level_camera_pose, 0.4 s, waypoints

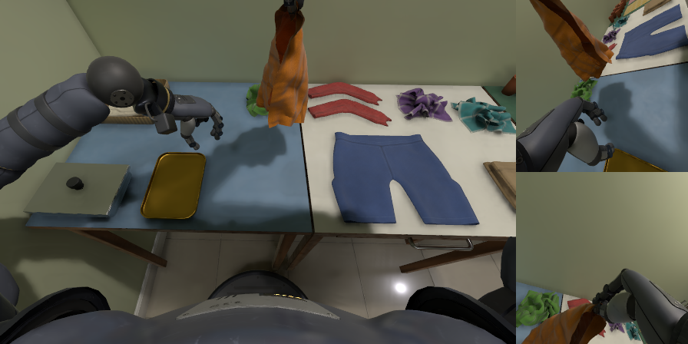R 60 141 434, 17 91 37, 36 -41 84, 0, tips 15 38 126, 24 48 125, 6 50 126, -10 43 56, -22 42 51. L -129 393 349, 0 100 0, -75 0 -66, 40, tips 15 -19 124, 24 -74 125, 6 -74 125, -10 -41 66, -21 -39 59. Base. Head 0 57. Camera 516, 0 84 54, 100 0 0
R515535358517591537536459584000t500500500i500500500m500500500r500500500l500500500 L468598337500600500425500434040t500500500i500500500m500500500r500500500l500500500 B500500500 E500500

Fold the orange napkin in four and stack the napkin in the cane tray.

R515534360519591538542458580000t502521493i497492496m500492496l501499500 Li499500500m500500499l501500500
